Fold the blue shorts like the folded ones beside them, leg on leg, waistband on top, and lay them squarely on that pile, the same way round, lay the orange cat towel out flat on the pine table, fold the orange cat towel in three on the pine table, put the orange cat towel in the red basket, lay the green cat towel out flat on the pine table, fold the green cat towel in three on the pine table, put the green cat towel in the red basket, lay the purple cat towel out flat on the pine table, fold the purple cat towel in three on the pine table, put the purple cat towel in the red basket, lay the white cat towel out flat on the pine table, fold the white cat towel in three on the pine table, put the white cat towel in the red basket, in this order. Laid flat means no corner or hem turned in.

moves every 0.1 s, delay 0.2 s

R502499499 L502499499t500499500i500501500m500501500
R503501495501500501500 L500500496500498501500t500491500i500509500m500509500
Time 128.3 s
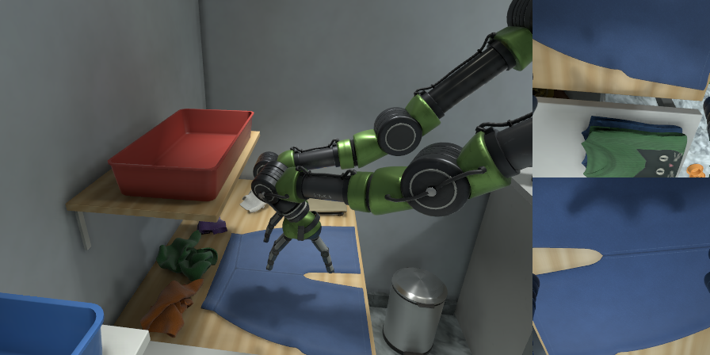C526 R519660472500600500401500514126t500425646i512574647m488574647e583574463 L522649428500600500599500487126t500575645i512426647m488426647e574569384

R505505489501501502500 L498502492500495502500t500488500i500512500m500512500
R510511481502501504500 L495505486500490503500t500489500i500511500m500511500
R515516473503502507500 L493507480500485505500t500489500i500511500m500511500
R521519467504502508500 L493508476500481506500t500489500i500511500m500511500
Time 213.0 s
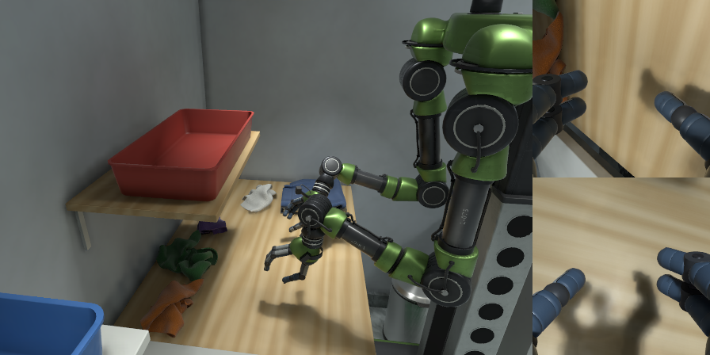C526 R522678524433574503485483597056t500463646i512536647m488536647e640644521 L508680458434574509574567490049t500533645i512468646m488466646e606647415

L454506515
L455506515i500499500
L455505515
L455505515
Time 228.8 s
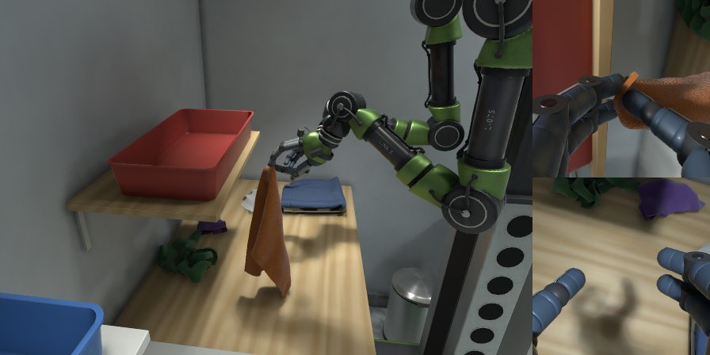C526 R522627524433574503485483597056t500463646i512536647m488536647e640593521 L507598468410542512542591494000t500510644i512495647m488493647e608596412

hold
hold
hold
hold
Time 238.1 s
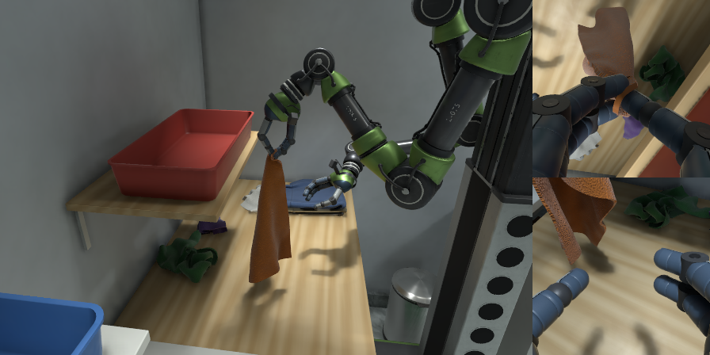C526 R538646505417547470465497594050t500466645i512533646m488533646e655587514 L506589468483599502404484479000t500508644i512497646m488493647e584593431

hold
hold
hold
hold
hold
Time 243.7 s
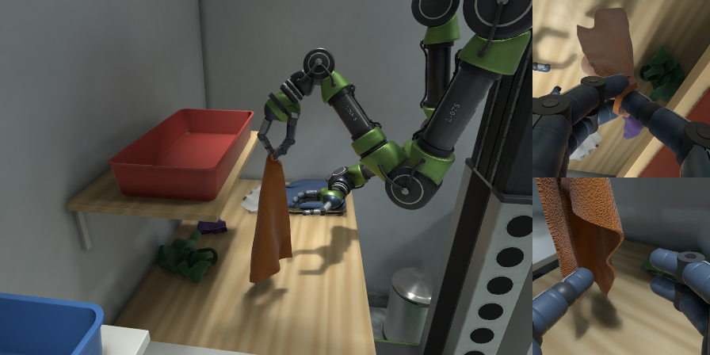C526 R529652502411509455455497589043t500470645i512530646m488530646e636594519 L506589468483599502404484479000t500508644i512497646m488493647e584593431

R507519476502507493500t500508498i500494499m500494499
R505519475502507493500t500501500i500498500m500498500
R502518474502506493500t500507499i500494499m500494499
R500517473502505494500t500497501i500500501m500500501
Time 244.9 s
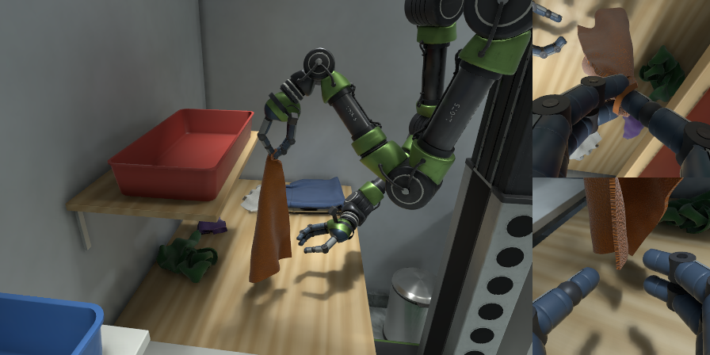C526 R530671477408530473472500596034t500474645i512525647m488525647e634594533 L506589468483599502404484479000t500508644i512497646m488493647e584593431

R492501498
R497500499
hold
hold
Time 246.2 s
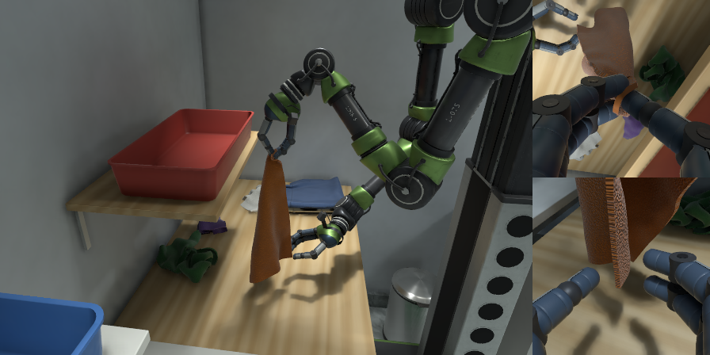C526 R522673474409531473472500596034t500474645i512525647m488525647e625596529 L506589468483599502404484479000t500508644i512497646m488493647e584593431

R493502498
R495502498
hold
hold
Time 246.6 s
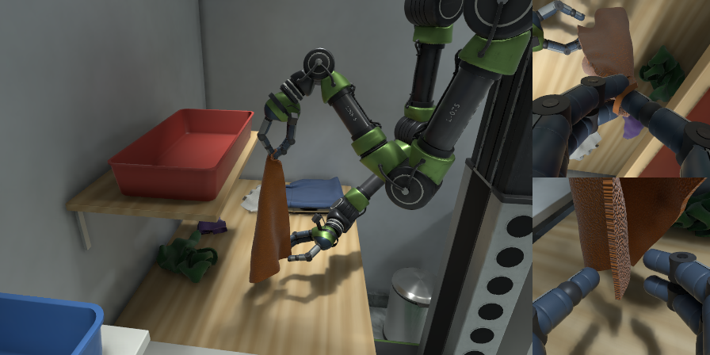C526 R518675474409531474472500596034t500474645i512525647m488525647e621596527 L506589468483599502404484479000t500508644i512497646m488493647e584593431

hold
R501500500t500504500i500496500m500495500
Rt500505500i500495500
Rt500505500i500495500m500495500
Rt500505500i500495500m500495500
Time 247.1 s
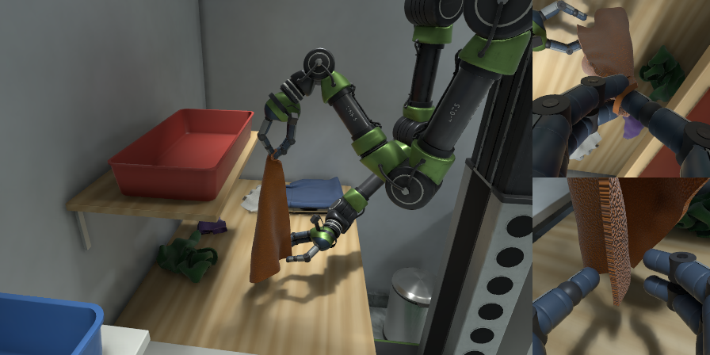C526 R517675473409531474472500596033t500475645i512525647m488524647e620596527 L506589468483599502404484479000t500508644i512497646m488493647e584593431

Rt500505500i500495500m500495500
Rt500505500i500495500m500495500
Rt500505500i500495500m500495500
Rt500505500i500495500m500495500
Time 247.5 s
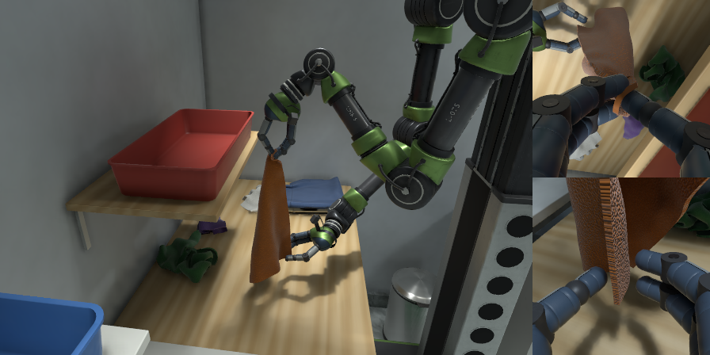C526 R517675473409531474472500596018t500482645i512518647m488517647e620596527 L506589468483599502404484479000t500508644i512497646m488493647e584593431

Rt500505500i500495500m500495500
Rt500505500i500495500m500494500
Rt500505500i500495500m500494500
Rt500505500i500495500m500494500
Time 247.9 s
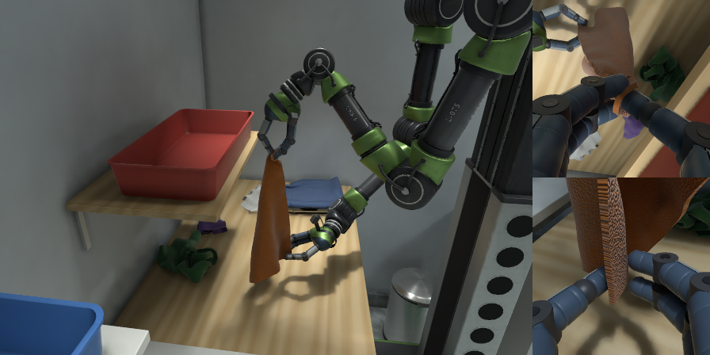C526 R517675473409531474472500596008t500487645i512513647m488512647e620596527 L506589468483599502404484479000t500508644i512497646m488493647e584593431

Rt500505500i500494500m500494500
Rt500505500i500494500m500494500
Rt500506499i500494499m500493499
Rt500503499m500495499
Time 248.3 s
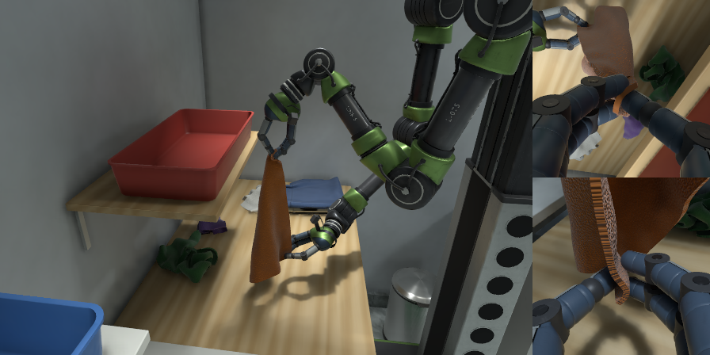C526 R517675473409531474472500596000t500492646i512508647m488507648e620596527 L506589468483599502404484479000t500508644i512497646m488493647e584593431

Rt500516492i500487494m500486493
Rt500527484i500478489m500477488
Rt500535476i500472483m500471482
hold
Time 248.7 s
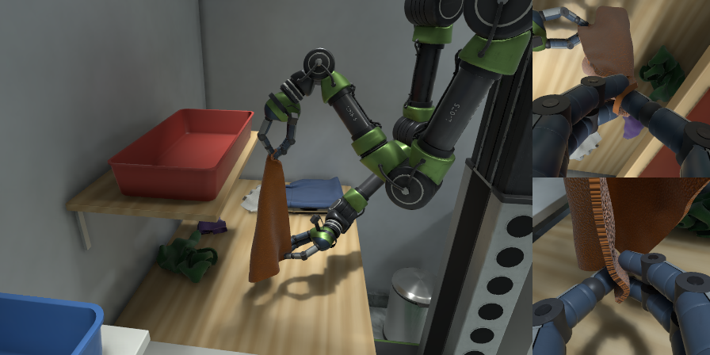C526 R517675473409531474472500596000t500492646i512506648m488505648e620596527 L506589468483599502404484479000t500508644i512497646m488493647e584593431

Rt500533477
Rt500532478
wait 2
R502497505501500501500 L501502497502497500500
R503494511502499502500 L501504493504494500500
R504490518503497503500 L501508489507490500500
R505486524503496503500 L500511486509487500500
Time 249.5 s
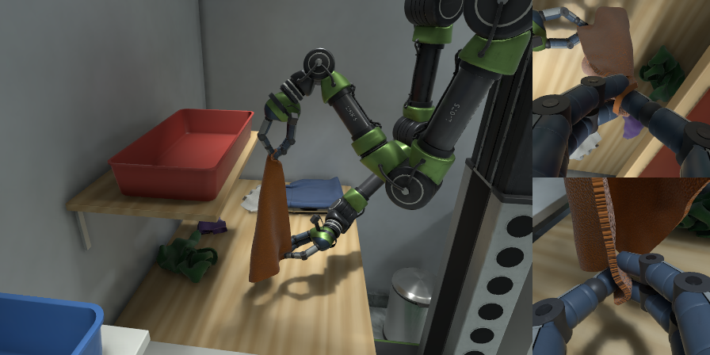C526 R517675474409531474472499596000t500494645i512504647m488504647e620596527 L506589468483599503404484478000t500508644i512497646m488493647e584593431

R506485527504496503500 L500513484511484500500
R506485528505496503500 L500514483511483500500
R506485527506496503500 L501514483511483500500
R505484526506496503500 L501514484511483500500
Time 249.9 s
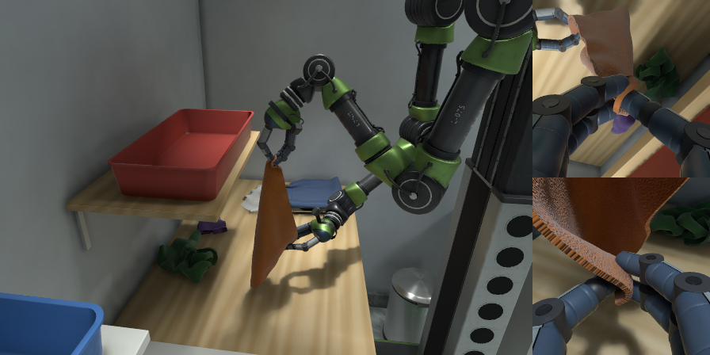C526 R518671481409529471468495595000t500494645i512504647m488504647e626596528 L506593464483598510408487464000t500508644i512497646m488493647e587594427

R505484525506496503500m500473484 L501514485511483500500
R505484525506496503500 L500513486510483500500
R505485524506497503500i500474485 L501514486510483501500
R505485524507498503500 L501514487510483501500
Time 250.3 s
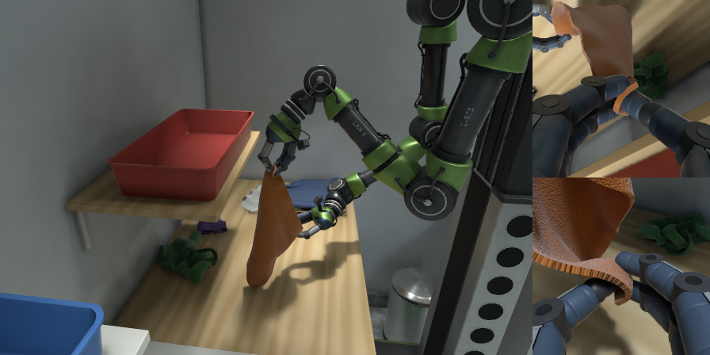C526 R520665491410528468463487592000t500494645i512504647m488504647e634595526 L506599459479596520419495442000t500508644i512498646m488493647e593596422

R505485522508498502500 L502514487510483502500
R504484522508498502500 L501513488510482502500
R504484521508499502500 L502514489509482502500
R504484520509499502500 L502514489509482502500
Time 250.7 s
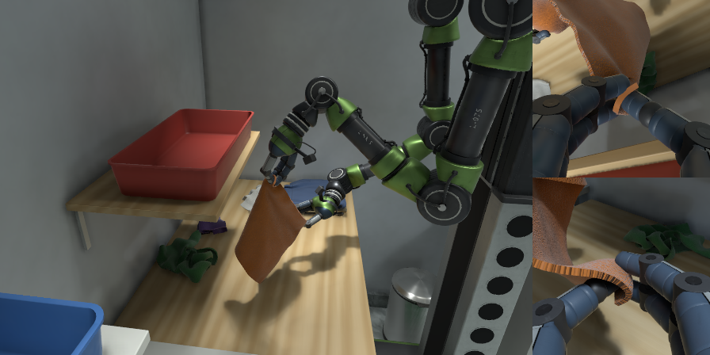C526 R522660499410528467460478589000t500494645i512504647m488503647e638594523 L505603454473593527432502427000t500508644i512498646m488493647e599596418

R504483519509500501500 L502514490509482503500
R504483518509500501500 L502514490509482503500
R504484517510501501500 L502514491508482504500
R503484517510501501500 L503514491508482504500
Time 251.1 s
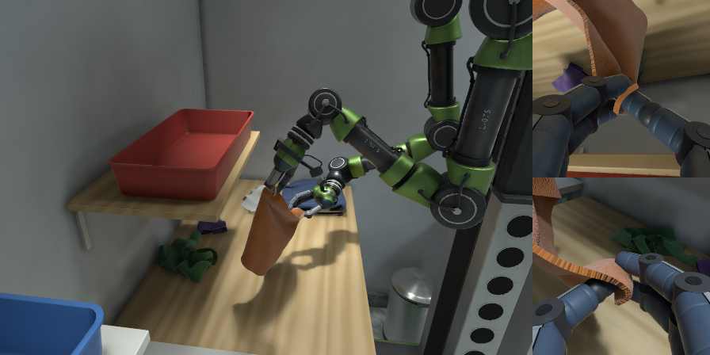C526 R522655505410529468460469586000t500494645i512504647m488503647e640593520 L505608451466589530447508416000t500508644i512498646m488493647e603596416

R503483516510502501500 L503514492508482504500
R503483515510503501500 L503514493508482504500
R503483514511503501500 L503513494507482504500
R503484513511504500500 L503514494507482504500
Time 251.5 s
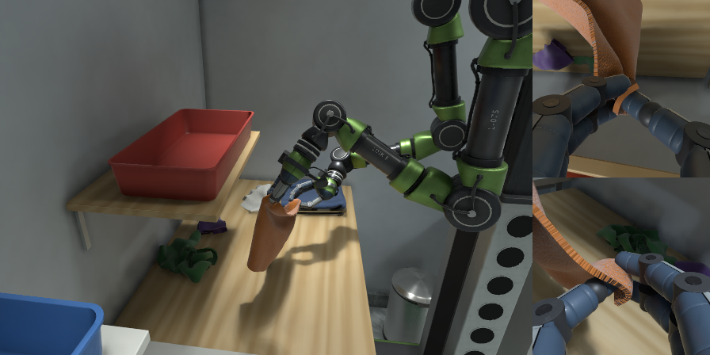C526 R523650511409532473461460583000t500494645i512504647m488503647e643592518 L506613448456584531465515408000t500508644i512498646m488493647e609596414

R503483512511504500500 L503514495507482505500
R502483511511505500500 L503514495507482505500
R502483511512506500500 L503514496507482506500
R502483510512506500500 L503514497507482506500
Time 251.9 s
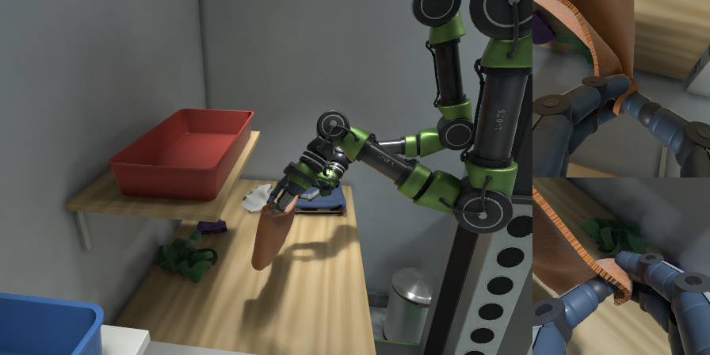C526 R524644516408535481464449578000t500494645i512504647m488503647e648591516 L506617446445579527485522404000t500508644i512498646m488493647e613595412

R502482510512505500500 L503515497507482505500
R502481509512505500500 L504516497508483505500
R501478509513504500500 L504518498510483504500
R501476509514502500500 L504519499512484503500
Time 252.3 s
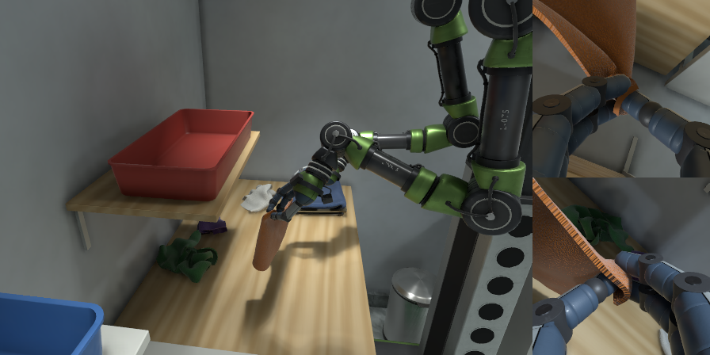C526 R525639520407537491469439573000t500494645i512504647m488503647e652589517 L507622445435573521504530405000t500508644i512498646m488493647e615595409

R500474509514499499500 L504521500514486501500
R500473508514497499500 L504522500516489499500
R499473505513495498500 L504523501517492498500
R499472502512493498500 L505523502518494497500
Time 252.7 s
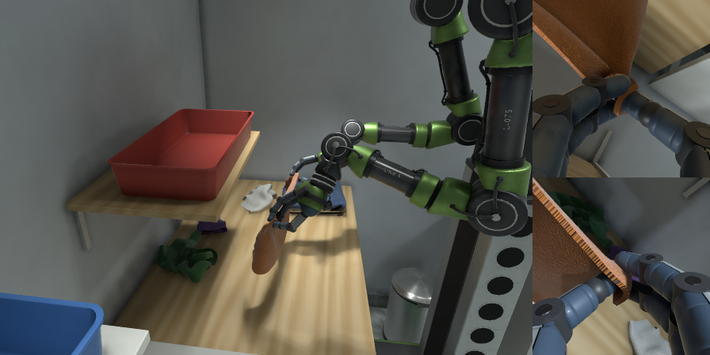C526 R525631523407538499470428563000t500494645i512504647m488503647e655588519 L507629445429568517520543412000t500508644i512498646m488493647e617595408

R498473500511493498500 L505522504519494496500
R498473499510494498500 L506522505519494495500i500523486
R497474497510495498500 L505520507518493495500
R497475495510496498500 L506520508518493496500
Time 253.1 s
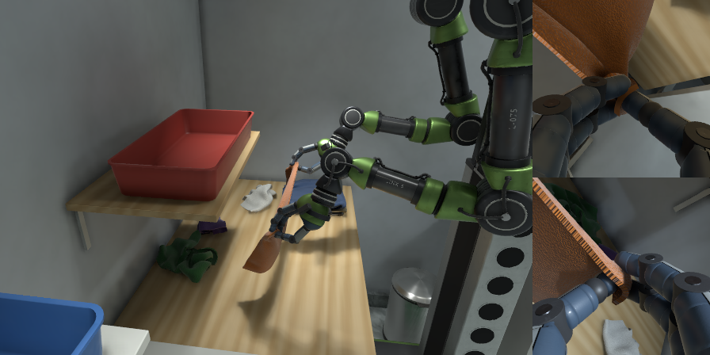C526 R524622525408540499465420549000t500494645i512504647m488503647e654588520 L509637446429566525529559425000t500508644i512498646m488493647e621594408

R496475493510496499500 L506519509518492496500
R496475491510497499500 L506519510518491495500
R497476490509498500500 L506519511517491495500
R496477488509499500500 L506519512517490495500
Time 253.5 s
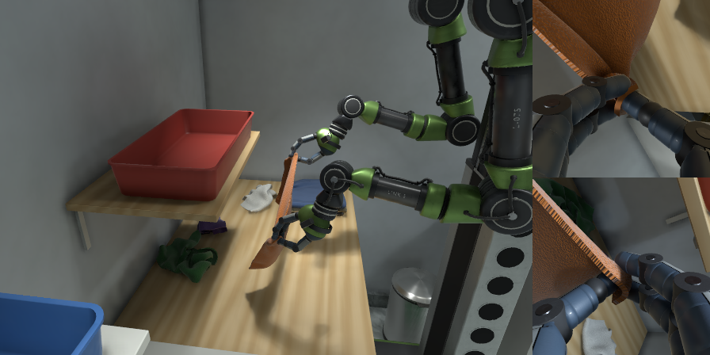C526 R523612523409542499460416536000t500494645i512504647m488503647e650590524 L511645449430563533539573444000t500507644i512498646m488493647e623594409

R496477487509500500500 L506518513516490495500
R495478485508500500500 L507518513516489495500
R495478484508501500500 L507517514516489495500
R495478482507501500500 L507517515516488495500
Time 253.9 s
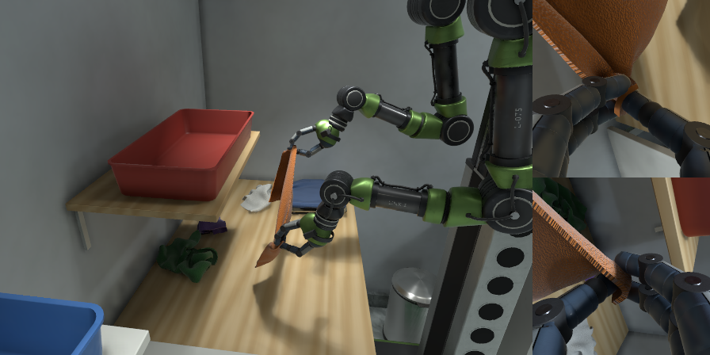C526 R521605519409542502460412526000t500494645i512504647m488503647e646592529 L512651453429560537549580465000t500507644i512498646m488493647e623593409

R495478481507502501500 L507517516515488495500
R495479481506502501500 L507516517515488495500
R495481481506502501500 L507515516513489495500
R496482482505502500500 L506513514512490495500
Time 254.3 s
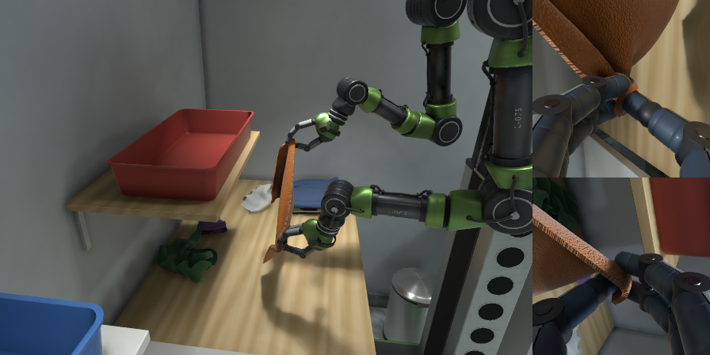C526 R519598514409542506460410520000t500494645i512504647m488503647e640593531 L514656458427557538556581484000t500507644i512498646m488493647e623593408

R497486485504502500500 L505510512509492496500
R498489489 L504507509507494497500
R499493494 L503504505
L502502502
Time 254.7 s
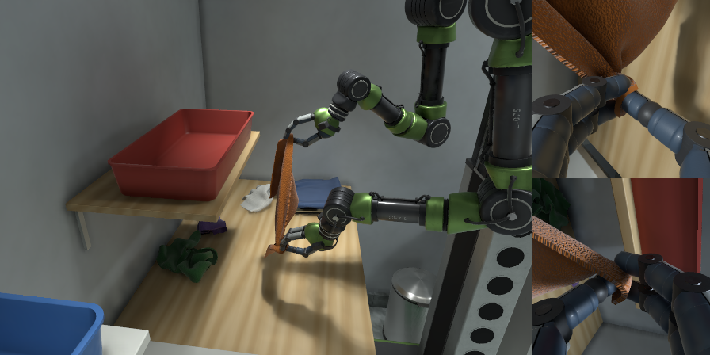C526 R518592508409541511461409515000t500494645i512504647m488503647e632595532 L516661463426556537561579503000t500507644i512498646m488493647e622594408

L502501501501500500500
L501500500
R501499500
hold
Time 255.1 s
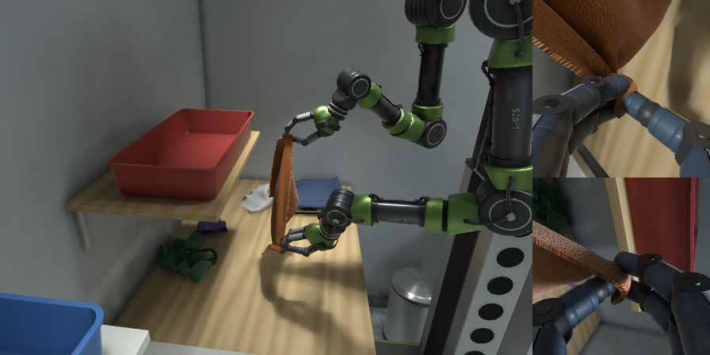C526 R517591506409541512461409515000t500494645i512504647m488503647e630595531 L516662464425556537562578508000t500507644i512498646m488493647e622594407

hold
L501498502500499500500t500472482
L502497503501498500500t500483489i500512492m500517490
L506495500505494500500t500504499i500491499m500496497
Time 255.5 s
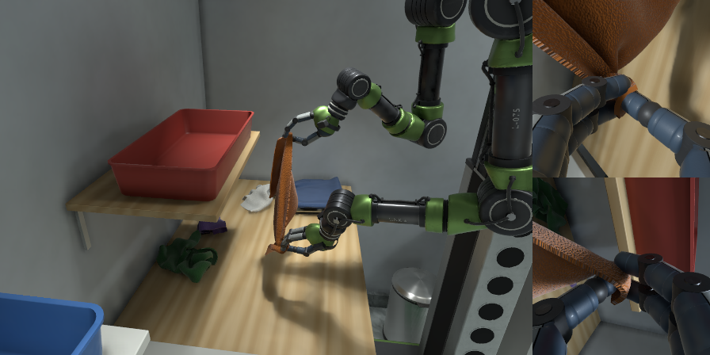C526 R517591506409541512461409515000t500494645i512504647m488503647e629595531 L516662464425555537562578509000t500507644i512498646m488493647e622594407

L510495495508491500500t500520502i500479501m500481499
R502499500501500500500 L514495491510489500500t500523502i500479501m500479499
L516494489510489501500t500521502i500474501m500480500
L518494489509490501500t500509500i500487500m500491500
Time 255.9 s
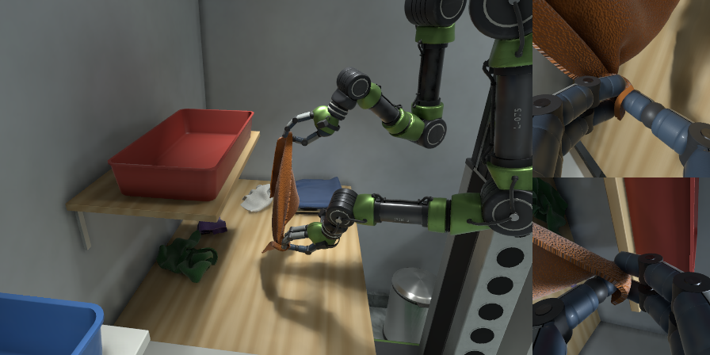C526 R517591506409541512461409515000t500494645i512504647m488503647e629595531 L518661464423554535562577516006t500512643i512492645m488488646e624593406

L518494490509490501500t500501500i500494500m500498500
L517494492511491500500i500501500
L516493493514491499500
L513493495516493498500
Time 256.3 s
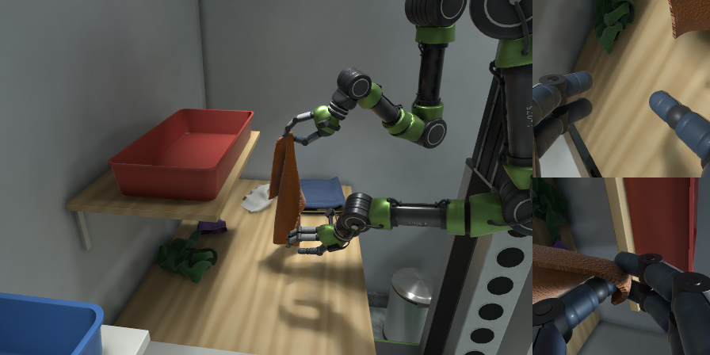C526 R517591506409540513461409514000t500494645i512504647m488503647e629595531 L524659460418549530558575534043t500530645i512471646m488471646e633590402

L510493497518495497500
L508494499519497497500
L507494499519498496500
L506494500519499496500
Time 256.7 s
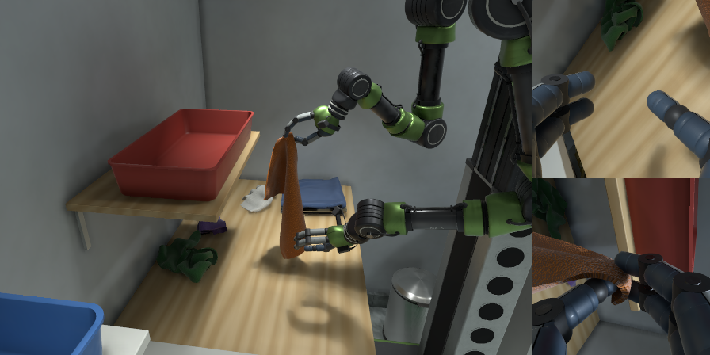C526 R517591506409540513461409514000t500494645i512504647m488503647e629595531 L528657459417546532556566549040t500529645i512472646m488471646e638588402

L505494500519499497500
L505493501520499497500
L505493501520499497500
L505492502520499497500
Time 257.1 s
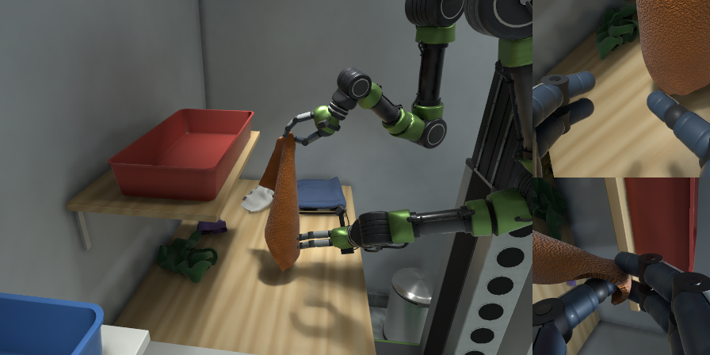C526 R517591506409540513461409514000t500494645i512504647m488503647e629595531 L530655459418542540557551564040t500529645i512472646m488471646e642587407

L504492502519499497500
L503492502518499497500
L503493502516499497500
L503495502513499498500
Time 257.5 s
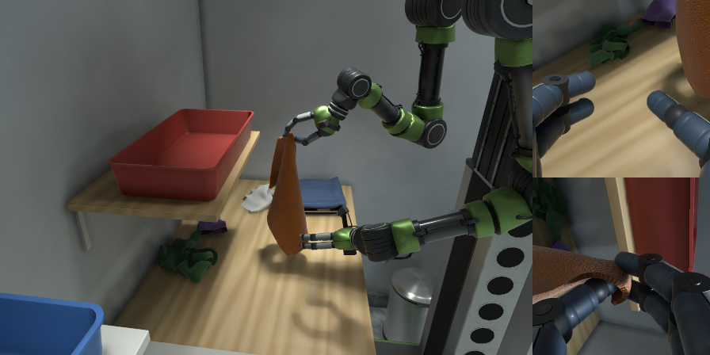C526 R517591506409540513461409514000t500494645i512504647m488503647e629595531 L531652460419535548558533575040t500529645i512472646m488471646e642587413

L502496502509500499500
hold
L501499501502500500500
hold
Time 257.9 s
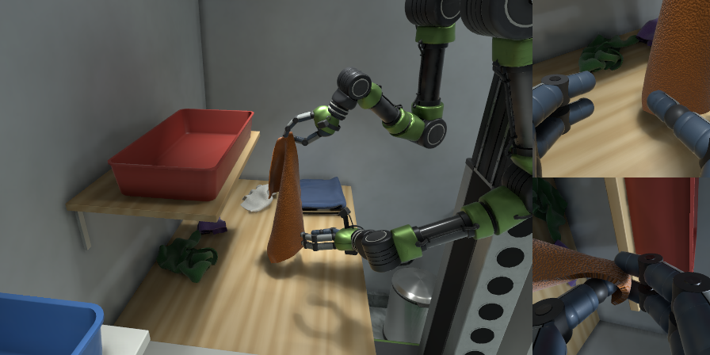C526 R517591506409540513461409514000t500494645i512504647m488503647e629595531 L532650460419529552558518580040t500529645i512472646m488471646e641588416

hold
hold
hold
hold
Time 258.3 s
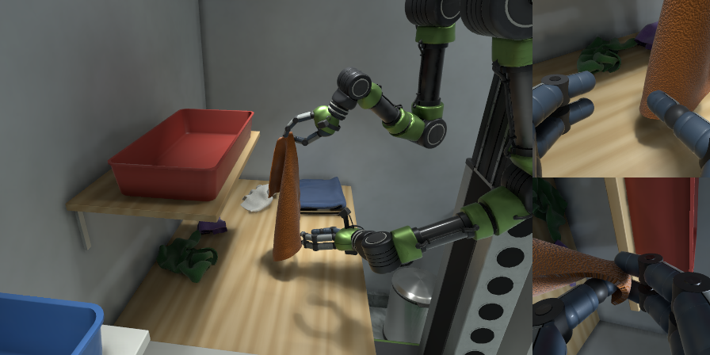C526 R517591506409540513461409514000t500494645i512504647m488503647e629595531 L532650461419528552558517580040t500529645i512472646m488471646e641588416

hold
hold
hold
hold
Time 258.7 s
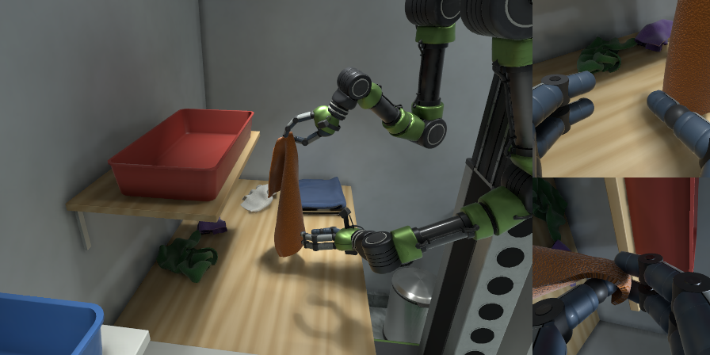C526 R517591506409540513461409514000t500494645i512504647m488503647e629595531 L532650461419528552558517580040t500529645i512472646m488471646e641588416

hold
hold
hold
hold
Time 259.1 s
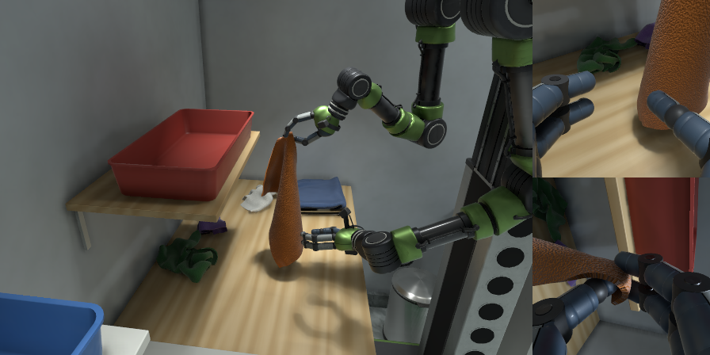C526 R517591506409540513461409514000t500494645i512504647m488503647e629595531 L532650461419528552558517580040t500529645i512472646m488471646e641588416

hold
hold
hold
hold
